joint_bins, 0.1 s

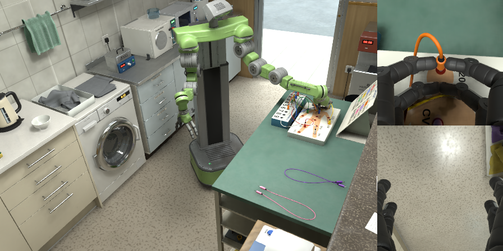R joints 26 -37 95 57 112 159 57, 396 -342 818, -2 3 -100, 87 48 0, 126, tips 18 -74 147, 18 74 147, -18 74 147, -18 -74 147. L joints 23 52 24 21 12 -137 -117, 533 558 861, -44 48 -76, 73 68 0, 7, tips 18 12 131, 18 -11 132, -18 -6 131, -18 6 130. Torso joints 581. Base. Camera 2138 -709 2111, -80 18 -57, 28 96 -9

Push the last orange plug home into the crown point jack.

128 128 128 128 128 128 128 255 128 128 128 128 128 128 128 128 128 128 128 128 128 128 128 128 128 128 128 0 128 128 128 128 128 128 128 128 128 128 128 128 128 128 128 128
